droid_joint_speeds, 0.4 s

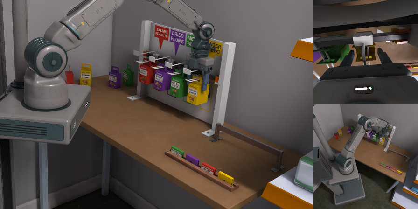R joints -38 45 -13 79 11 56 -23, 586 303 190, 0 0 -100, 72 -69 0, 72. Torso joints 565. Base. Camera 458 -1290 707, -2 93 -36, 100 5 8

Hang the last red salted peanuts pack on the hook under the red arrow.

[0.00, -0.24, -0.01, 0.31, -0.03, -0.07, -0.04, 0.35, 0.000, 0.000, 0.000, 0.000]
